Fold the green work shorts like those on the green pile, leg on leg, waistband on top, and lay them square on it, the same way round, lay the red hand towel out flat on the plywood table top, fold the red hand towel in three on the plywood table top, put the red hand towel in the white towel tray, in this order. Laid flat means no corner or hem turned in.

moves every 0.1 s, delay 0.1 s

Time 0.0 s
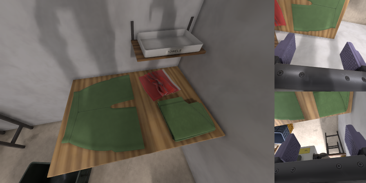C553 R555513341500600500598500519094e583501272 L435512324500600500402500481094e429501250

hold
L500501501
L501503502500500499500
L504508505501500497500
L506514509501500495500
L508519513501501492500
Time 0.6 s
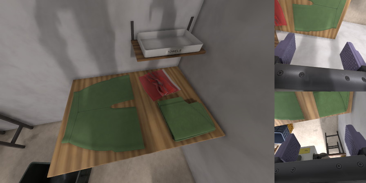C553 R555513341500600500598500519094e583501272 L436515325503600501402503481094e427502251

L512523515501501489500
L516527516501500488500
L520530518502499485500
L523532518502497482500e479518510
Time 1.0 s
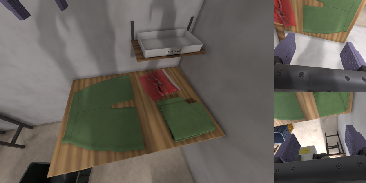C553 R555513341500600500598500519094e583501272 L442525332519598502404519482094e422507255

L526532517501496480500e477521510
L529530515500495477500e477523510
L533527513499494475500e476525510
L534523511497492472500e474528509
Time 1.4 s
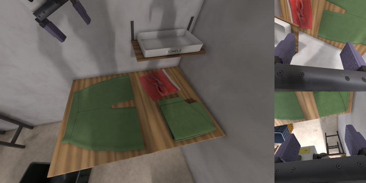C553 R555513341500600500598500519094e583501272 L454539339549587505416549476094e412517260

L534518509496490470500e472530507
L532511506494488468500e471533505
L528503504491486467500e471535503
L521496502488484465500e470537501
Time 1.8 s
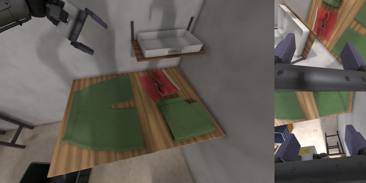C553 R555513341500600500598500519094e583501272 L468546343581558510450577460094e401531262

L514490501486483464500e469539498
L504485500484483464500e469541495
L494482500481483464500e470541492
L484485502478482464500e472541490
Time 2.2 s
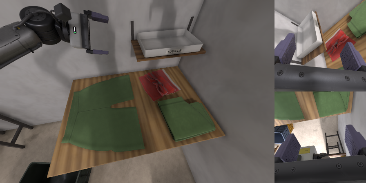C553 R555513341500600500598500519094e583501272 L472540343596508528513573433094e388548260

L475492505474482463500
L467504509469482464500
L462519512464482465500
L459533512461482465500
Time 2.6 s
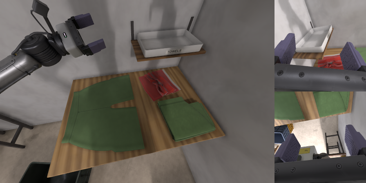C553 R555513341500600500598500519094e583501272 L461540346583481553556527422094e377565254

L458545509459482467500
L459555504459482469500
L460562498459482472500
L462567492459482474500e486526475
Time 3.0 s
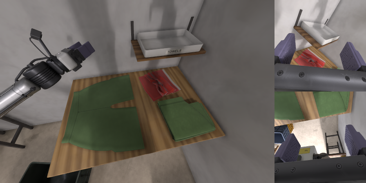C553 R555513341500600500598500519094e583501272 L443561349555490583570451448094e369580244

L462568486460481477500e488524475
L461571482461480480500e489523474
L458569478463479483500e490517475
L456567474464478486500e491514476
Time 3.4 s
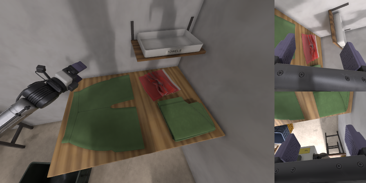C553 R555513341500600500598500519094e583501272 L426591342532529590552415509094e364590232

L456563470466478489500e492513476
L459559467469478491500e494510479
L463553463471479493500e494507480
L467546461472481494500e495506482
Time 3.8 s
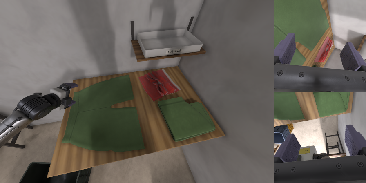C553 R555513341500600500598500519094e583501272 L407618328512567573526427563094e361594222

L470540460474482496500e496506483
L475533461477484497500e496503484
L480527463480486498500e497502487
L482522466482487499500e497502488
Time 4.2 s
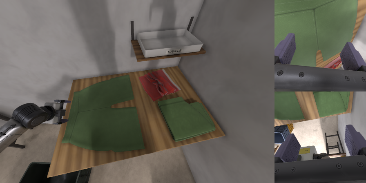C553 R555513341500600500598500519094e583501272 L395634310502589545501455589094e359596215

L485517470484489499500e498502490
L488513474486491499500e498501491
L491510478489493499500e499500494
L494507484492495500500e499500495
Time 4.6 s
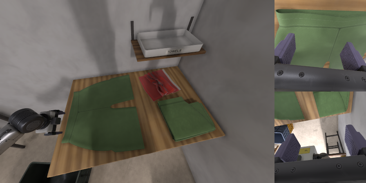C553 R555513341500600500598500519094e583501272 L389642298498597524486476596094e359596211

L496504489495497500500e500500498
L498502495497498500500
L499501498
hold
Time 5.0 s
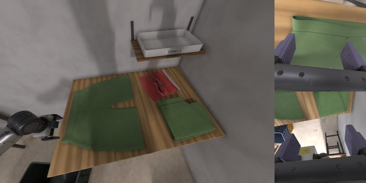C553 R555513341500600500598500519094e583501272 L388643294497599517481483597094e358597210

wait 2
R499501501
R496504503500501502500
R492508506501501503500
R488512508502502504500
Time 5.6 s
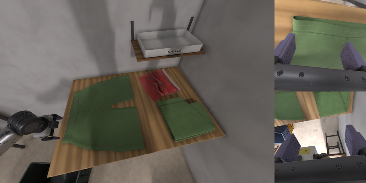C553 R554515342498600500598502518094e583502272 L388643293497599517481483597094e358597210

R484515510502503506500
R480518512501503508500
R476521513501504510500
R472524514501505512500
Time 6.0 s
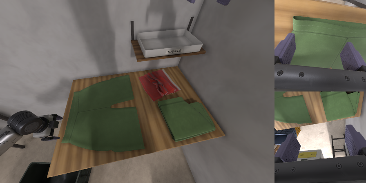C553 R546522346489599503598511514094e583505276 L388643294497599517481483597094e358597210

R468525513501507513500
R464526512500508515500e506517514
R461526511498509518500
R459526510496511520500
